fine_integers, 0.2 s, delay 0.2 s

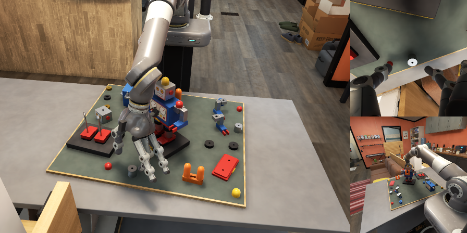R 849 -97 83, 18 -15 -97, 61 79 -1, 84, tips 0 -55 176, 30 125 157, 0 53 178, -30 124 157. Base. Camera 1499 43 752, -80 -1 -60, -4 100 5
84875,-9719,8260,9369,27659,-1232,8446,0,-5505,17577,3034,12473,15667,0,5270,17805,-3034,12442,15716,0,0,0

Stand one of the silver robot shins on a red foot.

85800,-8913,8184,8410,27966,-995,8466,0,-5557,17554,3034,12510,15651,0,5233,17804,-3034,12446,15711,-8,0,4
